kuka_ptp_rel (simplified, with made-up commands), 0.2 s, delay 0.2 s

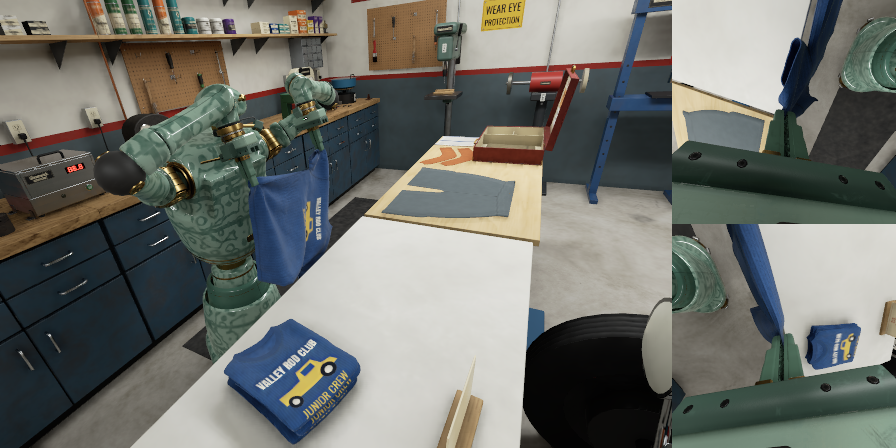R joints 135 46 -77 124 -113 131 -55, 398 -190 338, 26 0 -96, 96 0 26, 3. L joints 140 48 -83 126 158 -123 33, 397 165 338, 27 0 -96, -96 0 -27, 3. Torso joints 238. Base. Camera 1033 -832 631, -46 77 -45, 88 48 -8

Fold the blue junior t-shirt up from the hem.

R: PTP_REL {A1 -3.36, A2 -0.13, A3 -1.62, A4 -1.06, A5 0.80, A6 -0.91, A7 -0.53}
R: GRIP(0.2)
L: PTP_REL {A1 -3.64, A2 -0.20, A3 -1.45, A4 -1.01, A5 -0.39, A6 0.86, A7 -1.60}
L: GRIP(0.1)
